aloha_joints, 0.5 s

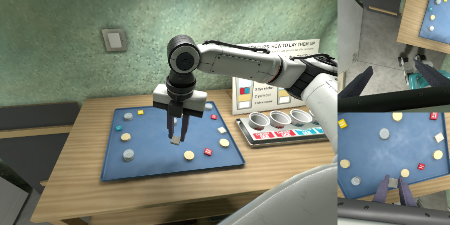R joints 80 50 -73 117 88 -101 112, 400 -205 108, 1 0 -100, -72 -69 -1, 27. L joints -8 140 42 92 -36 107 -146, 341 278 426, 0 0 -100, 0 -100 0, 128. Torso joints 376. Base. Head -28 43. Camera 143 -39 491, 65 -34 -68, -47 -88 0
[-0.148, 2.449, 0.737, 1.608, -0.632, 1.860, -2.541, 1.00, 1.400, 0.879, -1.279, 2.050, 1.543, -1.756, 1.956, 0.21, 0.376, 0.000, 0.000, 0.000, -0.489, 0.751]

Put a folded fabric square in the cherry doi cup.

[-0.148, 2.450, 0.737, 1.608, -0.633, 1.859, -2.540, 1.00, 1.342, 1.326, -1.191, 2.073, 1.598, -1.739, 1.379, 0.18, 0.376, 0.000, 0.000, 0.000, -0.488, 0.751]
